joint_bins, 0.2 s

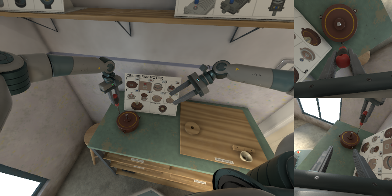R joints 86 80 -96 114 -48 51 -66, 511 -298 1150, 13 77 -62, 99 -17 0, 60. L joints 99 9 -117 73 -73 69 92, 692 21 1047, 0 0 -100, -55 83 0, 33. Torso joints 859. Base. Camera 135 -27 1587, 68 -21 -70, -29 -96 0

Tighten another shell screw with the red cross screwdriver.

128 128 128 128 128 128 128 120 131 126 122 127 134 124 206 45 128 128 128 128
